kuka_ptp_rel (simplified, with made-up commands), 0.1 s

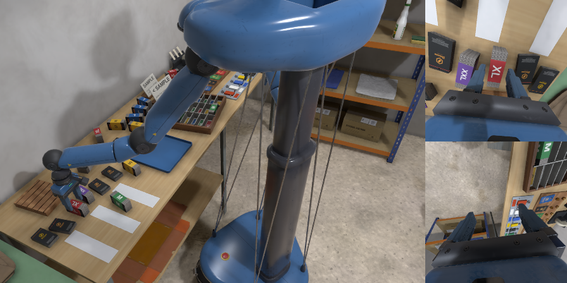R joints 20 -6 136 0 -111 33, 396 -331 217, 30 -11 -95, 78 60 18, 94. L joints 58 32 56 0 -88 -29, 364 675 61, 0 0 -100, -49 87 0, 46. Torso joints 756. Base. Camera -653 747 1040, 62 -46 -63, -62 -78 -3

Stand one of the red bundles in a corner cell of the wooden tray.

L: PTP_REL {A1 0.01, A2 0.16, A3 -0.72, A4 0.00, A5 0.57, A6 0.00}
